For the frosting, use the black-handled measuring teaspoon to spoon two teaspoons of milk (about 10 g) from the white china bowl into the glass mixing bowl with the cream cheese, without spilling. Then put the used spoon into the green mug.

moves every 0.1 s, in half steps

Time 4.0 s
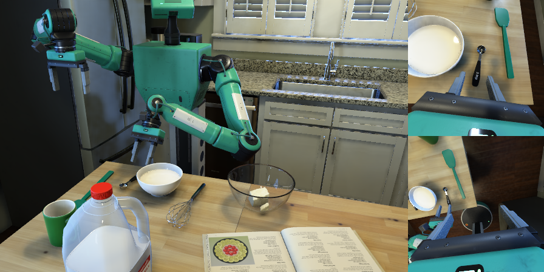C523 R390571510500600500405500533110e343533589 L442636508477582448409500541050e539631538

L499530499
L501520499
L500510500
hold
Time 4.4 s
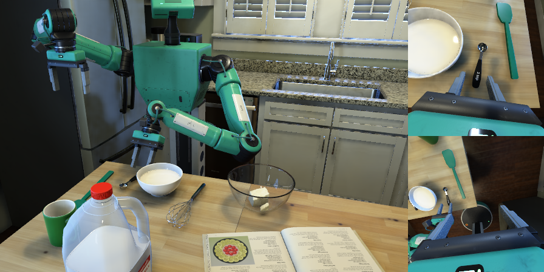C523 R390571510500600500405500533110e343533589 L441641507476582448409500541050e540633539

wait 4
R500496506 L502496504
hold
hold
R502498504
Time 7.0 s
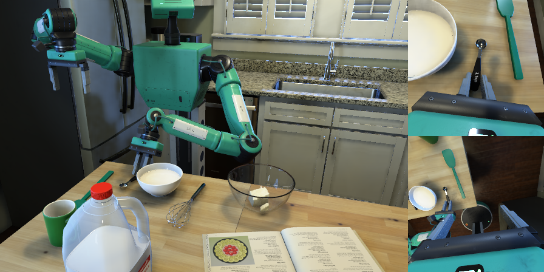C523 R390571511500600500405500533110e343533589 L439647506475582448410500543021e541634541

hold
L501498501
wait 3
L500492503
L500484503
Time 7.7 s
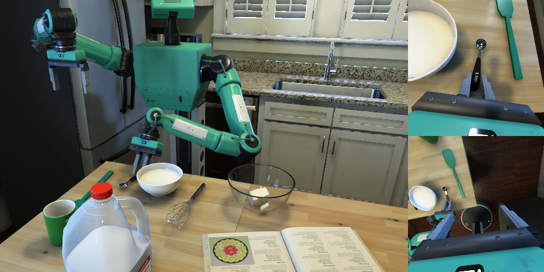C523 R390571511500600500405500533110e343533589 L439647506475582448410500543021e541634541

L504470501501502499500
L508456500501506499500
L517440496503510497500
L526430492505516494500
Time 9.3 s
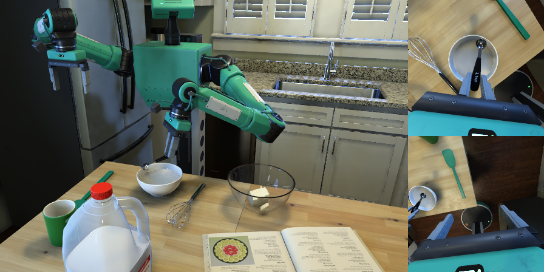C523 R390571511500600500405500533110e343533590 L470619489476596489461501592021e559609532

L521490486504516493500e509462490
L512494492501510496500e507470493
L504496498
hold
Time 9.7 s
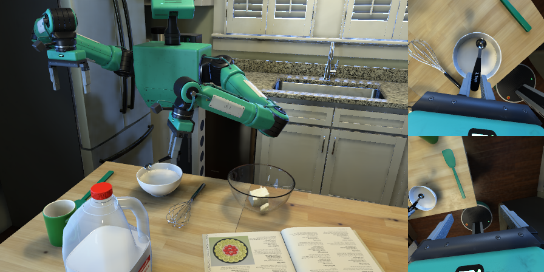C523 R390571511500600500405500533110e343533590 L473618488478597492467500594021e561603531

hold
L500498503501500499500
hold
L500502503
L499510501
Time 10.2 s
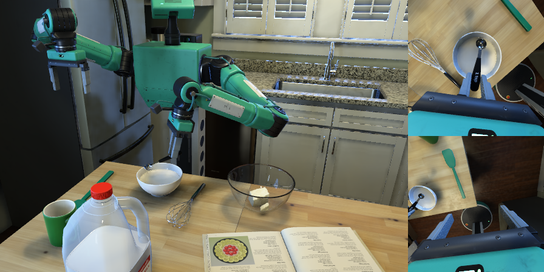C523 R390571511500600500405500533110e343533589 L473619488478597493467500594021e561603531

L499520501
L499534501500498497500
L499544501501498496500
L499546501501498496500
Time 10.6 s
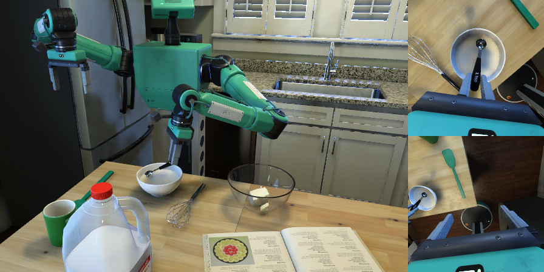C523 R390571511500600500405500533110e343533590 L472626487480598493466500594021e561605532

L499540501501500496500
L499528504
L497516503
L499506501497498503500
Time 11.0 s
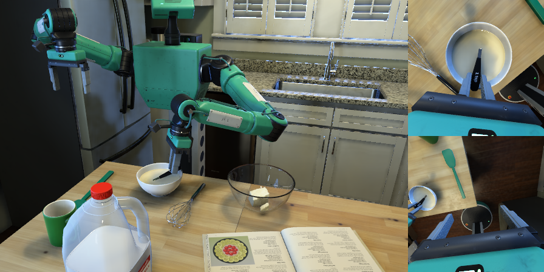C523 R390571511500600500405500533110e343533590 L472632487482598494466500594021e561608533

L497498500496498510500
L496494502492500520500
L496494502490500526500
L499490501489500530500
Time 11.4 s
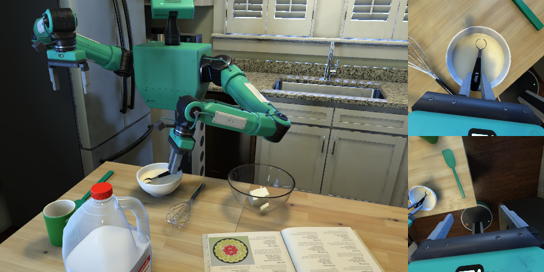C523 R390571511500600500405500533110e343533590 L472632487470595489466500594021e566610537

L501484501490500529500
L503480503493500523500
L506478505495500514500
L509476505
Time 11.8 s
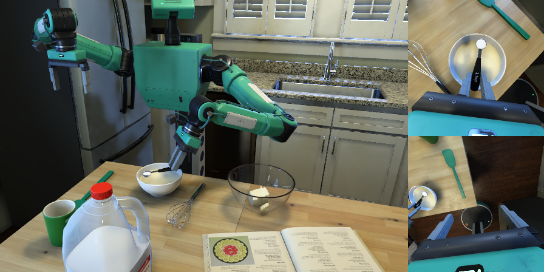C523 R390571511500600500405500533110e343533590 L472629487455588484465500594021e573612542

L509478505
L506484505
L503490506
hold
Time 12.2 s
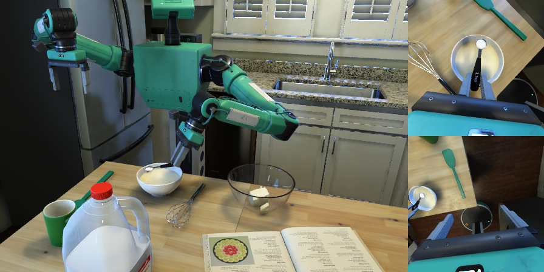C523 R390571511500600500405500533110e343533589 L474626488454587484466500594021e574611542

hold
hold
hold
hold
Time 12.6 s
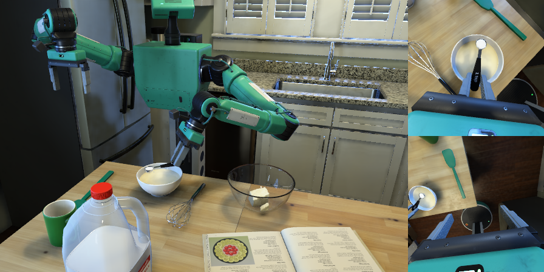C523 R390571511500600500405500533110e343533589 L474626488454587484466500594021e574611542

hold
hold
L504500501499500504500
L514500499499500507500
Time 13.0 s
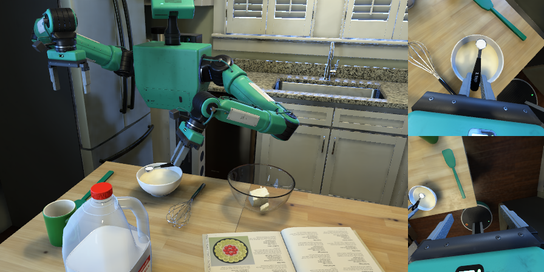C523 R390571511500600500405500533110e343533589 L474626488453587483466499594021e575611543

L527498497500500506500
L535494497
L549492493
L562492491
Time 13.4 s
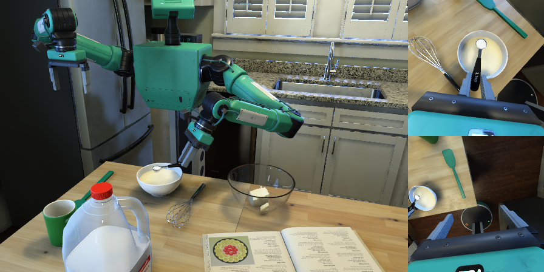C523 R390571511500600500405500533110e343533589 L482626486451586484466498594021e581609547

L577488489500500497500
L586484489500500494500
L593486487
L597486485
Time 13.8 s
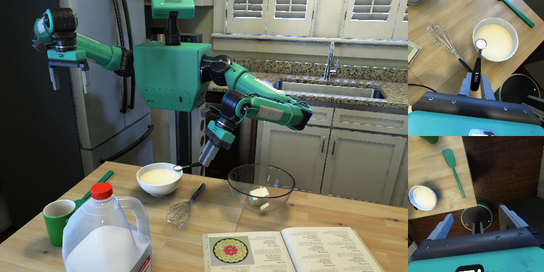C523 R390571511500600500405500533110e343533589 L500623483453587484466499594021e591604554

L597486485499500499500
L597486485e540462533
L594488485
L595490484499500499500
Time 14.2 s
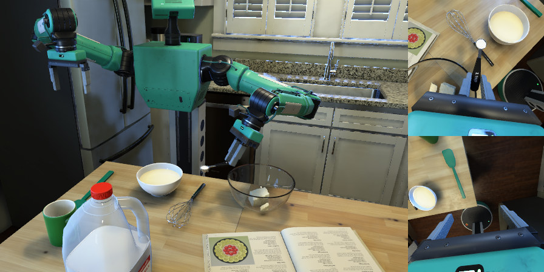C523 R390571511500600500405500533110e343533589 L521621480453587483466499594021e600596562

L594492485
L596490487498500496500
L590490487497500494500
L580492489495500493500
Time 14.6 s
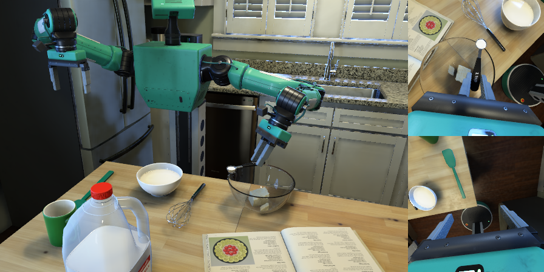C523 R391571511500600500405500533110e343533589 L541620476455587482466501594021e606590569

L570496491492500490500
L561496493491500486500
L545494495486500482500
L532492497482500481500
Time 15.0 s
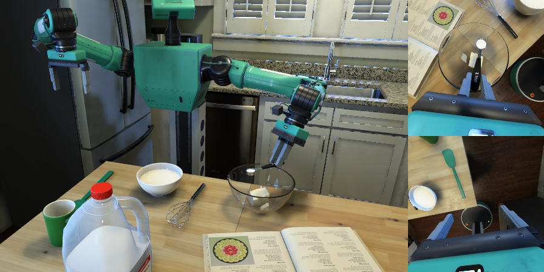C523 R390571511500600500405500533110e343533590 L554620474463590477467511594021e609585573

L518494501481500480500
L510494504479500478500
L504492504476500476500
L500492506475500474500
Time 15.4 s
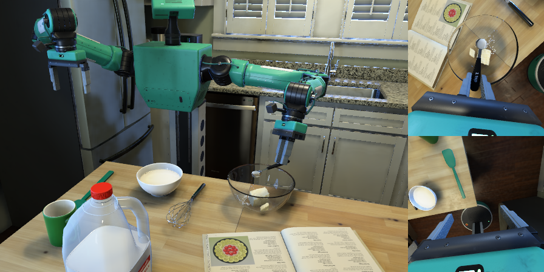C523 R390571511500600500405500533110e343533589 L557619474477590462470530590021e611579578

L499492507475500472500
L499490507475500472500
L496490507475500472500
L496492507475500472500
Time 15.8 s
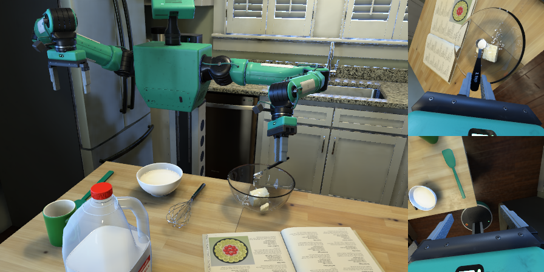C523 R390571511500600500405500533110e343533589 L557618475493585448477549584021e613575581

L496494507475500472500
L496494507475500472500
L496496510476500470500
L496496510476500470500
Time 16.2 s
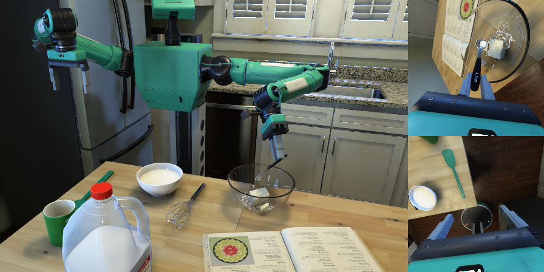C523 R390571511500600500405500533110e343533589 L556617476513572432492569572021e613574582

L495496509476500473500
L495498509476500473500
L495498509479500476500
L495498509481500480500
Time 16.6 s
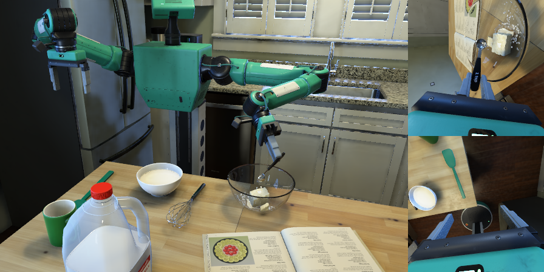C523 R390571511500600500405500533110e343533589 L556617477525556421507580559021e613576581

L496498507485500484500
L496500507488500486500
L497498506492498490500
L499498504495498493500
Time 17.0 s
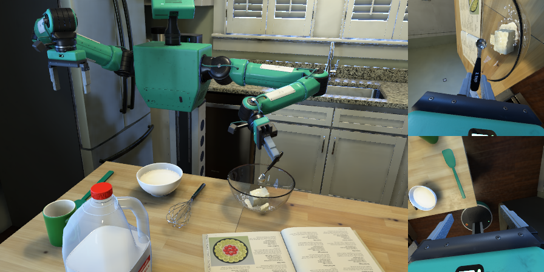C523 R390571511500600500405500533110e343533589 L555617478530546417515584552021e612579580

L500498503497500497500
hold
hold
hold
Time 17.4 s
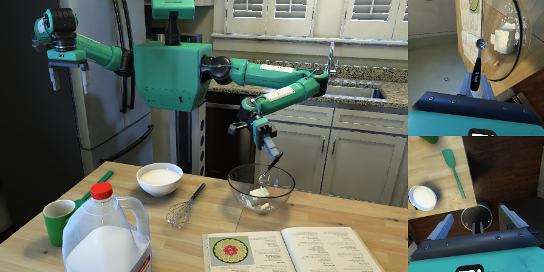C523 R390571511500600500405500533110e343533589 L555617478531545416516585551021e612579580

hold
hold
L497496503
hold
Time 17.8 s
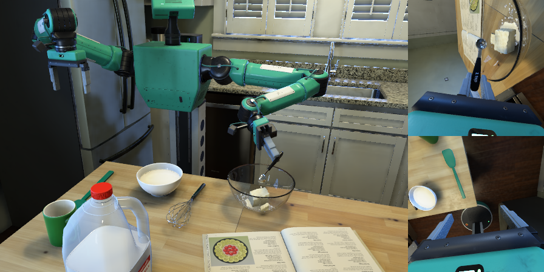C523 R390571511500600500405500533110e343533589 L555617478531545416516585551021e612579580

hold
hold
hold
hold
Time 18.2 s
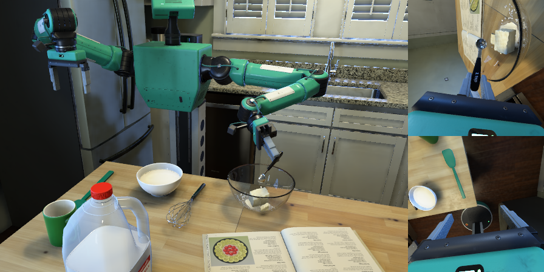C523 R390571511500600500405500533110e343533589 L555617478531545416516585551021e612579580

hold
hold
hold
hold
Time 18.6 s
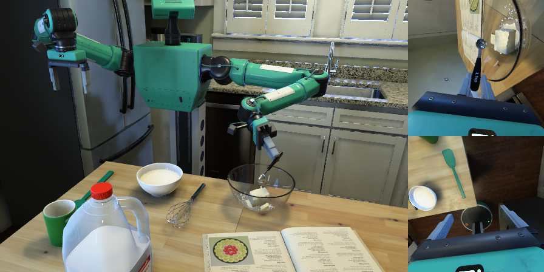C523 R390571511500600500405500533110e343533589 L555617478531545416516585551021e612579580

hold
hold
hold
hold
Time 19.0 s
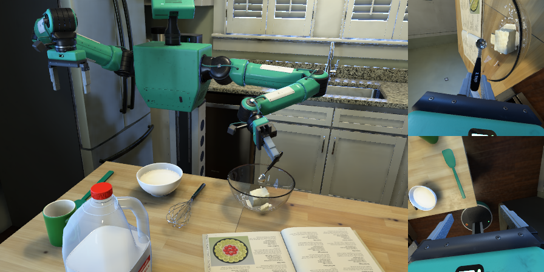C523 R390571511500600500405500533110e343533589 L555617478531545416516585551021e612579580

hold
hold
hold
hold
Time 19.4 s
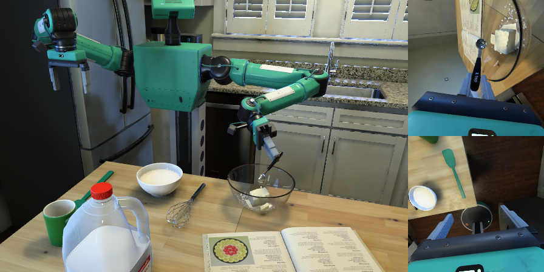C523 R390571511500600500405500533110e343533589 L555617478531545416516585551021e612579580

hold
L494492503503500503500
L490488502509498505500
L485480502515496511500
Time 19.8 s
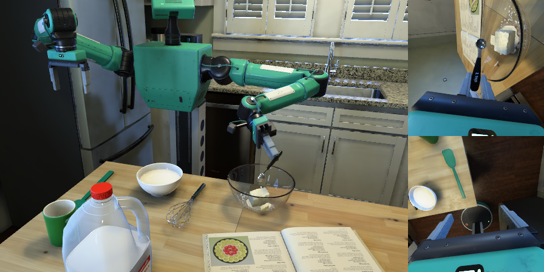C523 R390571511500600500405500533110e343533589 L554616478530548418514583553021e612580579

L477472501519496517500
L465470503524496521500
L451474507527496521500
L432484509528494523500e450566430
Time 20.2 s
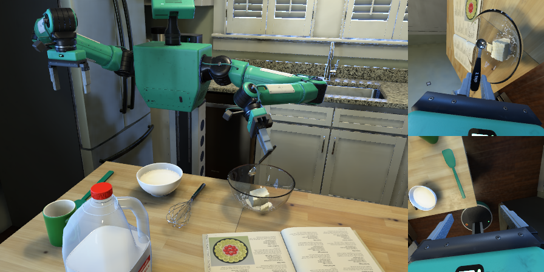C523 R390571511500600500405500533110e343533589 L547611478525565428501574567021e608587573

L417492511528494523500e439564421
L404500513528496523500e425564416
L400504515527496521500e420558419
L400506515527494521500e417546425
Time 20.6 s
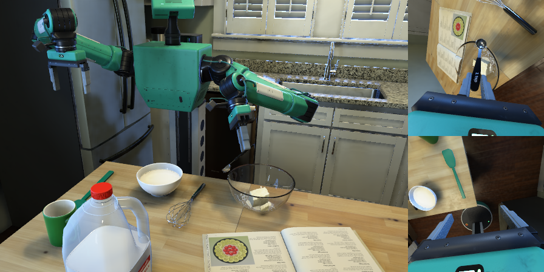C523 R390571511500600500405500533110e343533589 L528611480515581444487558581021e594600556

L400508515527494521500e430518434
L399512516528496523500e442490442
L399512516528496523500e448478447
L399512516527496524500e448480453
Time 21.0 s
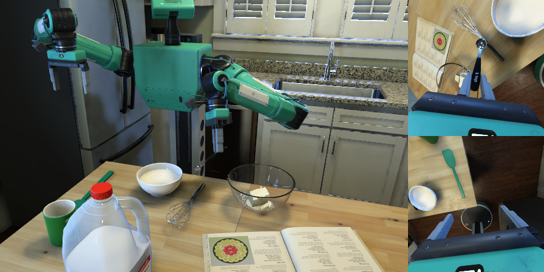C523 R390571511500600500405500533110e343533589 L509613482505591460478540589021e581600543

L399514516527496524500e444492457
L399514516528496523500e439506461
L400514515527496521500e439504463
L407520516524494519500e446504470
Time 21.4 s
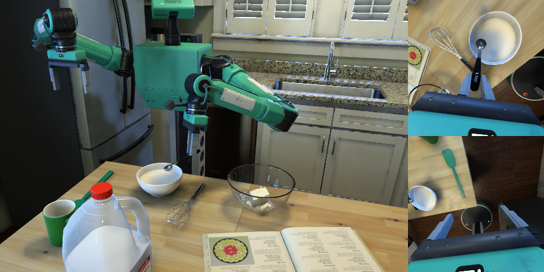C523 R390571511500600500405500533110e343533589 L485617485488598481469515594021e569599534

L421524515519494517500
L445534513516498512500
R500498503 L469542507510500507500
L486548504504500501500
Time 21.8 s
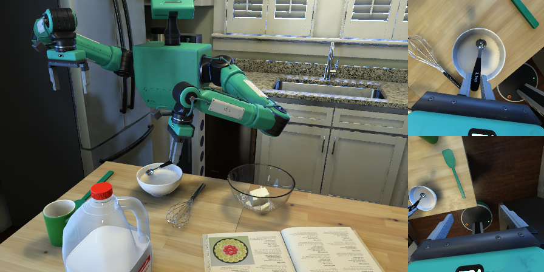C523 R390571511500600500405500533110e343533590 L473624487480598493466500594021e562603532

L494546503500500497500
L499536501500500497500
L499522501
L499510501499500501500
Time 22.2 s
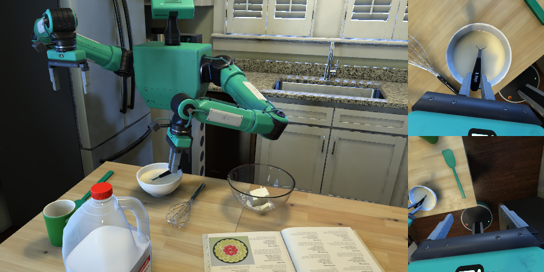C523 R390571511500600500405500533110e343533589 L472632487482598493466500594021e561606533

L499500501497500506500
L497496500494500516500
L496494502491500524500
L496492502490500529500e531526528
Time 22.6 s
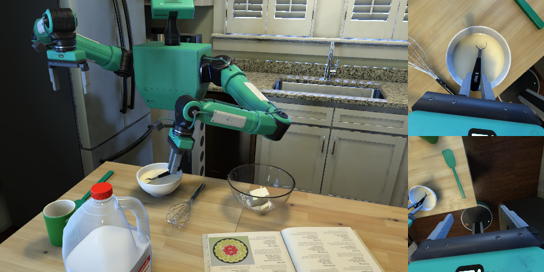C523 R390571511500600500405500533110e343533589 L471632487472595490466500594021e566608536

L499486501489500530500e534526531
L503482503491500524500e531520528
L507478504494500519500e525506520
L509476505496500510500
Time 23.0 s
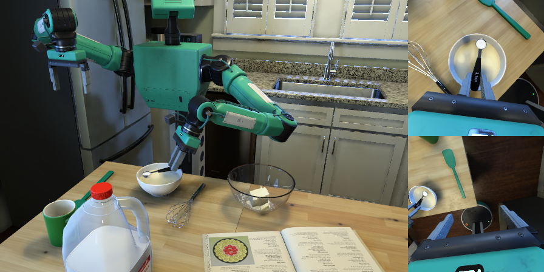C523 R390571511500600500405500533110e343533589 L472630487456589484466500594021e572611542

L510478507
L507482507
L504488504
hold
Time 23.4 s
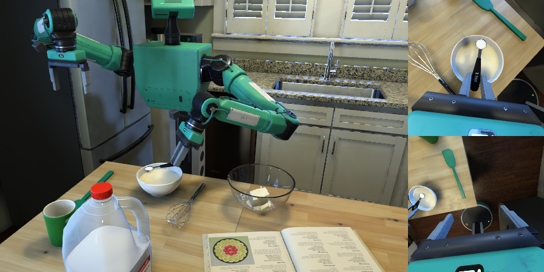C523 R390571511500600500405500533110e343533589 L474626488454587483466500594021e575610542

L500496503
hold
hold
hold
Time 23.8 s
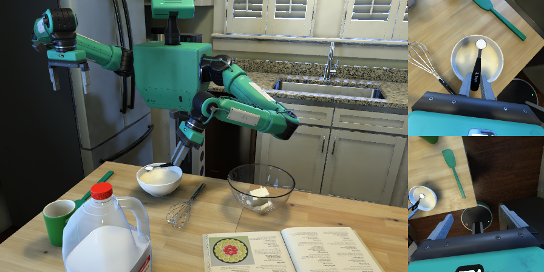C523 R390571511500600500405500533110e343533589 L474626488454587483466500594021e575610542

hold
hold
hold
hold
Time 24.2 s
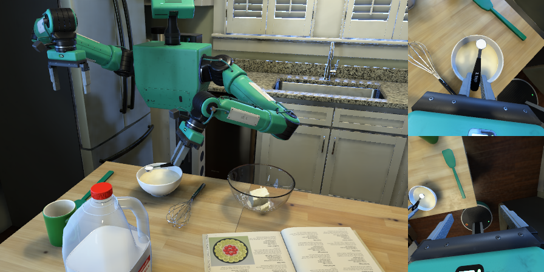C523 R390571511500600500405500533110e343533589 L474626488454587483466500594021e575610542

hold
hold
hold
hold
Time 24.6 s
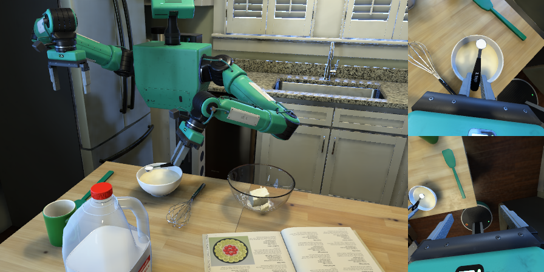C523 R390571511500600500405500533110e343533589 L474626488454587483466500594021e575610542

hold
hold
hold
hold
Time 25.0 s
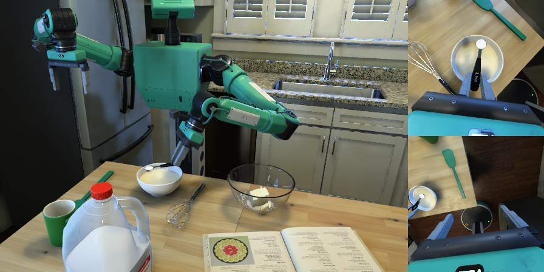C523 R390571511500600500405500533110e343533589 L474626488454587483466500594021e575610542

hold
hold
L504498501500500503500
L511500499500500506500
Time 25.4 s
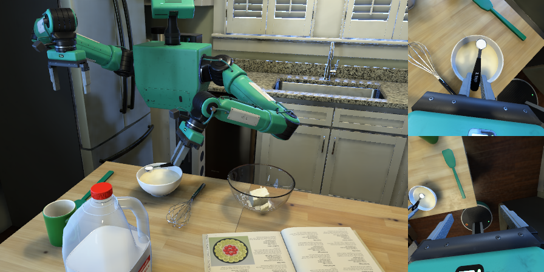C523 R390571511500600500405500533110e343533589 L474626488453587483466500594021e575610543

L525498499500500506500
L537496498
L551492495
L562490491
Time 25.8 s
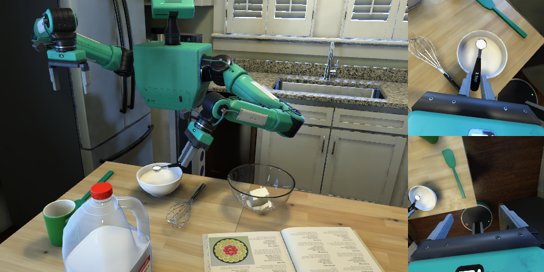C523 R390571511500600500405500533110e343533589 L482625487451586483466499594021e581609547

L576488488500500497500
L587486487500500494500
L594486485
L596486487
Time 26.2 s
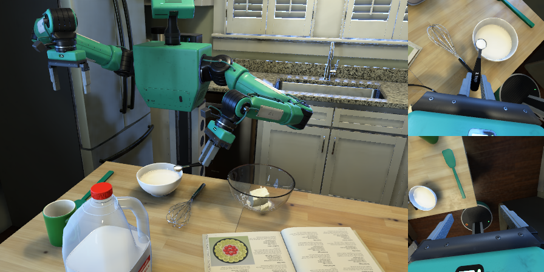C523 R390571511500600500405500533110e343533589 L500623483453587484466499594021e591603554

L596486487499500499500
L594488485
L595490484
L595490484
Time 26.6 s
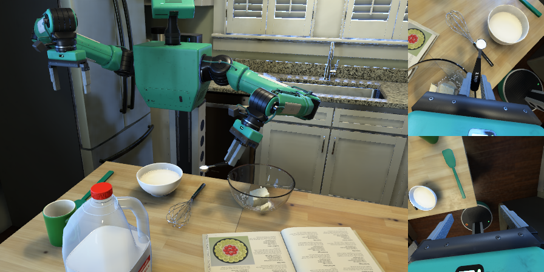C523 R390571511500600500405500533110e343533589 L520621480453587483466500594021e600596562

L596490487500498497500
L594490488498498496500
L590492487497500494500
L582492488495500493500
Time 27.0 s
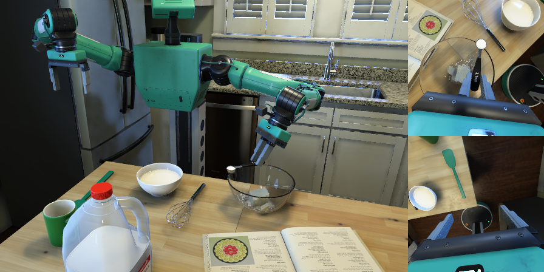C523 R390571511500600500405500533110e343533589 L541620477455588482465501594021e606590569

L569494490494500489500
L558496493491500486500
L545496495485500484500
L534492498482500481500
